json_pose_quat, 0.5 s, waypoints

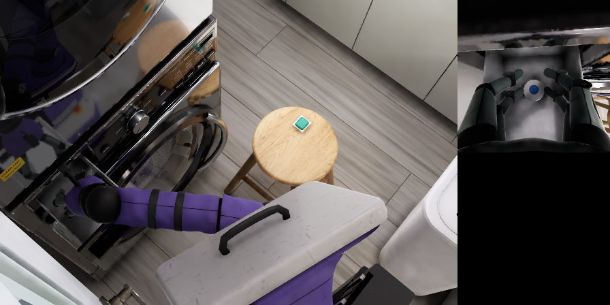R 500 204 892, 60 0 -80, 0 -100 0, 32, tips 18 -24 147, 18 24 146, -18 25 147, -18 -25 147. Camera -27 323 2112, 24 -33 -91, -75 -66 4
{"arm": {"position": [0.500, 0.204, 0.892], "rotation": [0.000, -0.948, -0.002, -0.318], "gripper": 0.032, "thumb": [0.018, -0.024, 0.147], "index": [0.018, 0.024, 0.146], "middle": [-0.018, 0.025, 0.147], "ring": [-0.018, -0.025, 0.147]}}

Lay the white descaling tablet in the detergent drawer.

{"arm": {"position": [0.505, 0.205, 0.884], "thumb": [0.018, -0.025, 0.147], "index": [0.018, 0.024, 0.147], "middle": [-0.018, 0.014, 0.143], "ring": [-0.018, -0.014, 0.144]}}
